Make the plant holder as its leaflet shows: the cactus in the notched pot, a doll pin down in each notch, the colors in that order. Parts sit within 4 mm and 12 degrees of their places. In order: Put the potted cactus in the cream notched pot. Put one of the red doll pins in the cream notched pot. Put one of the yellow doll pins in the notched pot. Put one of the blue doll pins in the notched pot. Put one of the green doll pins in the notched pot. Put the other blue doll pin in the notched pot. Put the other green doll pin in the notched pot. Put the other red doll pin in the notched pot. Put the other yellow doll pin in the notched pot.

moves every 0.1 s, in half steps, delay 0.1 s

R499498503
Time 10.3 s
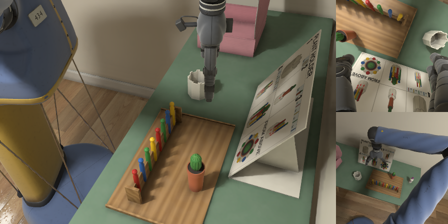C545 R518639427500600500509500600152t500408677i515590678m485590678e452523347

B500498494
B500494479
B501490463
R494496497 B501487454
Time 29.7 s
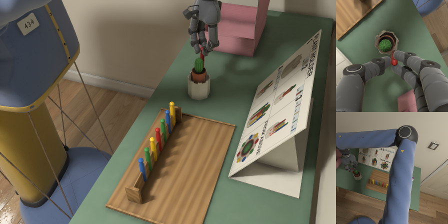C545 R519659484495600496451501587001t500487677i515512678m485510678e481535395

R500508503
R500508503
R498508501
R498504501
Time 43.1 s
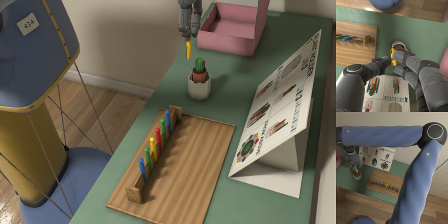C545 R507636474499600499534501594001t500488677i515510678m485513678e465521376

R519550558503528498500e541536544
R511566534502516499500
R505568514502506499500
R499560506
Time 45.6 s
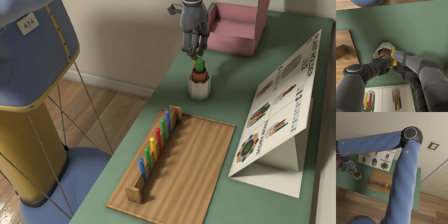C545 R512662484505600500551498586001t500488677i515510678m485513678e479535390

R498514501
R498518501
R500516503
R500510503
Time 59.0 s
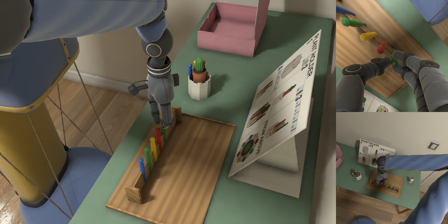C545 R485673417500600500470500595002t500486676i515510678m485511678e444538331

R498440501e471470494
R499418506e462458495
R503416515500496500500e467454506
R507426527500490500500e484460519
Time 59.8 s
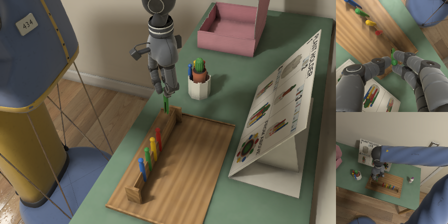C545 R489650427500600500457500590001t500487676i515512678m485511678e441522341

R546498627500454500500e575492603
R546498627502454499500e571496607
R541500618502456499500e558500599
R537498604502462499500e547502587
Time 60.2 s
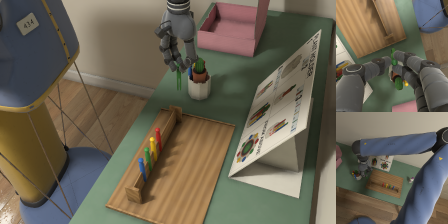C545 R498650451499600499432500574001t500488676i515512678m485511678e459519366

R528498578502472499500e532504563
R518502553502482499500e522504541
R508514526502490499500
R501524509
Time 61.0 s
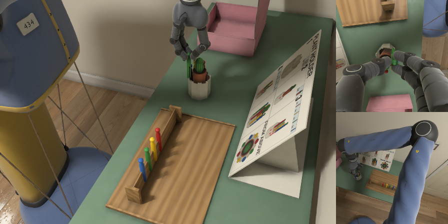C545 R507656473500600500414500551001t500488676i515512678m485511678e469522384

hold
hold
R498498501502500499500
R501502502503500498500
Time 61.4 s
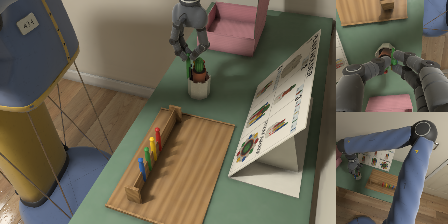C545 R507656473500600500414500551001t500488676i515512678m485511678e469522384

R502504503505500497500
R502506503
R501508502503500498500
R500508503
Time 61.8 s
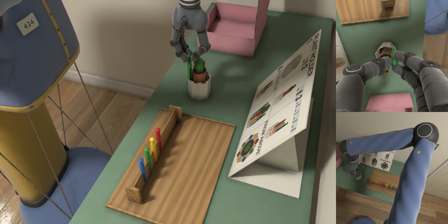C545 R508657473501600502414500551001t500488676i515512678m485511678e470524381

R500508503
R500508503
R498508504
R497508502
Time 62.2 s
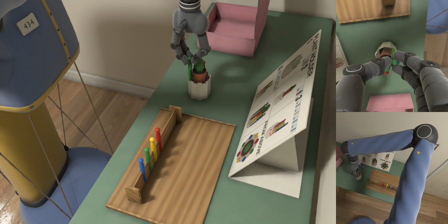C545 R508660473502600504414500551001t500488676i515512678m485511678e470526380

R498508501
R500504503
R498500504
hold
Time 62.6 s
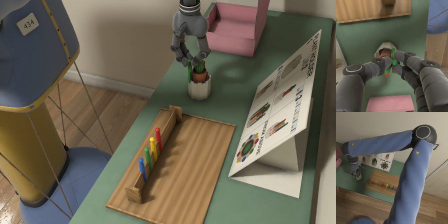C545 R508662473502600504414500551001t500488676i515512678m485511678e471527380

hold
R500502503
R500508503e505504504
R500514503
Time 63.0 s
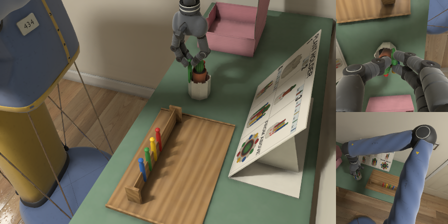C545 R508662473502600504414500551001t500488676i515512678m485511678e471527380

R500518503
R498516501
R498510501
Rt500499500i500501500m500500499
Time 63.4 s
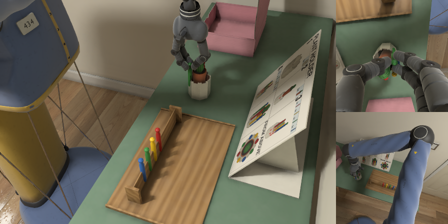C545 R508666473502600504414500551001t500487676i515512678m485511678e473529381

Rt500496500i500504500m500504500
Rt500494500i500506500m500506500
Rt500495500m500506500
hold
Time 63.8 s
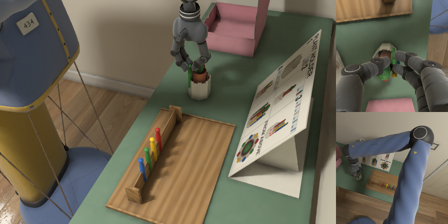C545 R508667473502600504414500551008t500484676i515515678m485514678e473529381

R500496503
R500486503
R498474501500498500500
R494466495500494500500
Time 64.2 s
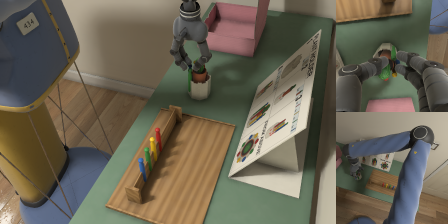C545 R508666473502600504414500551014t500481676i515518678m485518678e473529381

R490464483498486501500
R482476461498470501500e471476469
R474490440500452500500e463480455
R467496418500436500500e453480437
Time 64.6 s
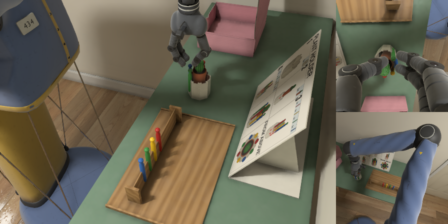C545 R506659468501600503408500540014t500481676i515518678m485518678e468524377

R460498406498426501500e448482429
R457498398497422500500e444482427
R457498401497422500500e440484429
R458496402497422500500e437486432
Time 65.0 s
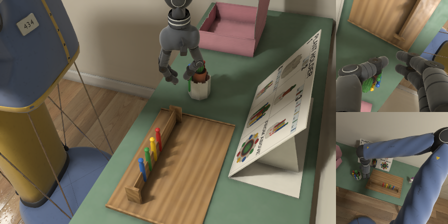C545 R497659448500600503401500486014t500481676i515518678m485518678e456519361

R458498402498422501500e435488433
R459498404498424501500e435490436
R458496402497424500500e429494435
R460496406497426500500e428498436
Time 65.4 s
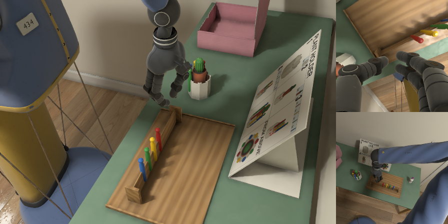C545 R488659425499600502426501432014t500481676i515518678m485518678e440515346

R460496406497426500500e426502437
R459500407497426500500e426506437
R460504408499428498500e425514438
R462514412499430498500e429538428
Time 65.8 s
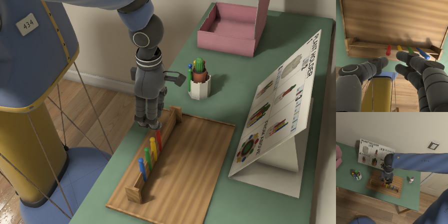C545 R479660404499600501475501403014t500481676i515518678m485518678e423516331

R466526421497438500500e445582409
R472532436497450500500e460604408
R482526457497466500500e473588434
R489514478497480500500e486556463
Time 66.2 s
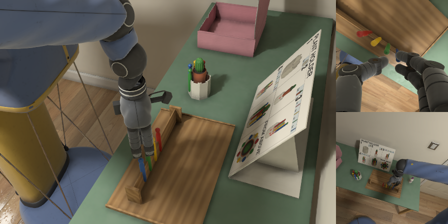C545 R472664388500600501518501402014t500481676i515518678m485518678e409531312

Re497526485
hold
hold
hold
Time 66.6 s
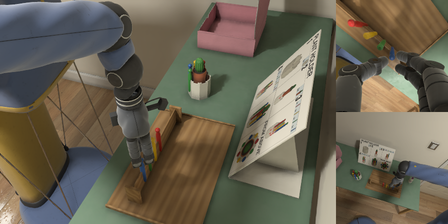C545 R470667383500600500530500405014t500481676i515518678m485518678e408537308

R498504504e501514494
R499510508e507530490
R499518508e510544483
R499524506e510540486
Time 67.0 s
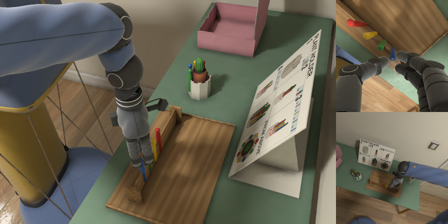C545 R470669383500600500530500405014t500481676i515518678m485518678e409540307

R498522501
R497512502500500500500t500504500i500496500m500496500
R498502504i500495500
Rt500505500i500495500m500496500
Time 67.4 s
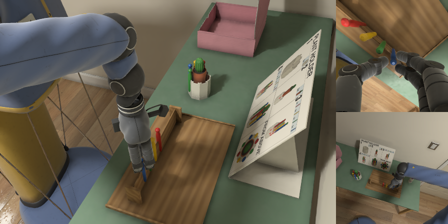C545 R470673384500600500530500405013t500482676i515517678m485517678e411545306

R500498503t500504500i500495500m500495500
Rt500504500i500495500
Rt500502500i500495500m500495500
Ri500499499m500499499
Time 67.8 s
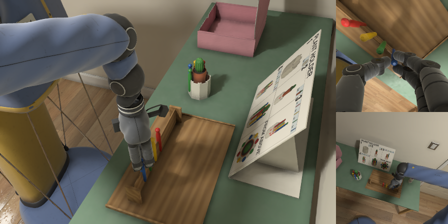C545 R470674384500600500530500405003t500487677i515512678m485513678e411545306

Rm500500499
R498496501
R498484501
R500466503
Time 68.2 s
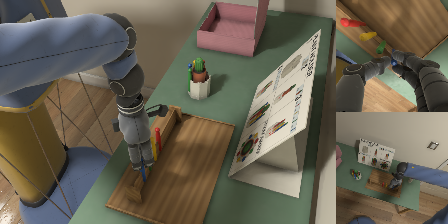C545 R470674384500600500530500405002t500487677i515511678m485512678e411545306

R500438503
R498418504i500499500m500499500e466462504
R498408504e464456508
R501410509e470462509
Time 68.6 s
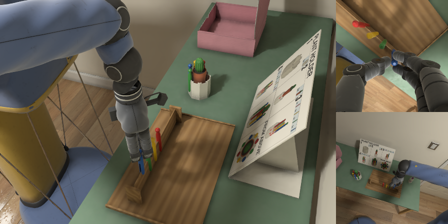C545 R470662384501600500530500405002t500487677i515511678m485512678e406539306

R509434520m500498500e494470516
R521460537e525472524
R537480562500502503500e559474539
R548492586e585474555
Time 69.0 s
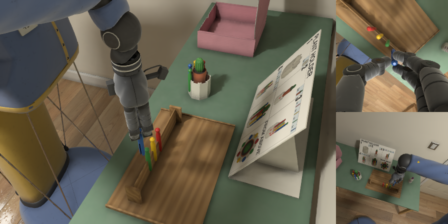C545 R472647388501600500530500405002t500487677i515511678m485512678e405531310

R558500603500502500500e599476567
R565498616e604480578
R565498620502502499500e603486584
R565498620e597492586
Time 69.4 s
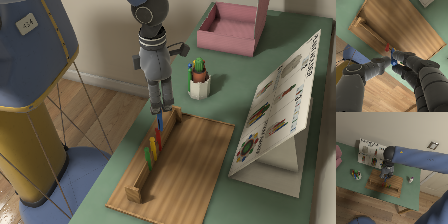C545 R485646409499600499529499404002t500487677i515511678m485512678e427524327

R567498619502502499500e592496589
R566500617e587502588
R566498617502502499500e580504593
R567498619e575506596
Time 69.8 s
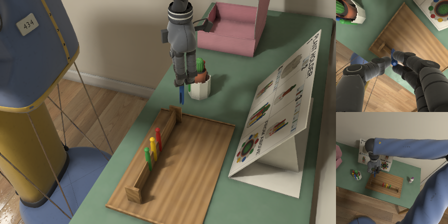C545 R499646432499600499527499404002t500487677i515511678m485512678e449521350

R568498621502502496500e570510600
R565500616502504496500e564512597
R555506598
R544516579
